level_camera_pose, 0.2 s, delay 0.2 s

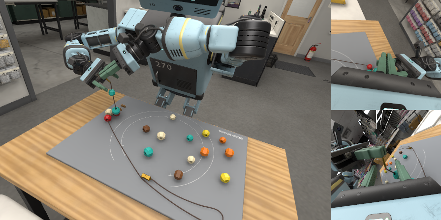R -172 314 614, 75 -1 -66, -51 64 -58, 52. L -187 277 594, -75 60 -27, -49 -25 83, 4. Base. Camera 475, 6 56 83, 99 -11 0
R457579404575499434449564442052 L453569398425560473451475583004 B500500500

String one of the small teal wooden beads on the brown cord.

R457579404575499434449564442068 L453569398425560473451475583000
